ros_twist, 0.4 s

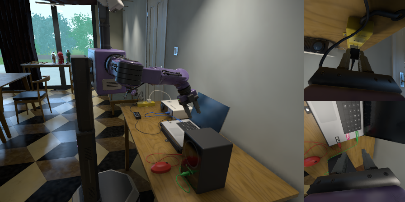R 413 -453 235, 38 -23 -90, 91 -8 40, 45. L 431 348 84, 78 -11 -61, 14 99 0, 27. Base. Camera -166 -1139 585, 41 86 -31, 91 -42 3

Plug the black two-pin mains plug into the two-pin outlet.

right_twist: {linear: {x: 0.000, y: 0.000, z: 0.000}, angular: {x: 0.00, y: 0.00, z: 0.00}}
right_gripper: {position: 0.045}
left_twist: {linear: {x: 0.000, y: 0.000, z: -0.007}, angular: {x: 0.00, y: 0.00, z: 0.00}}
left_gripper: {position: 0.000}
cmd_vel: {linear: {x: 0.000, y: 0.000}, angular: {z: 0.000}}
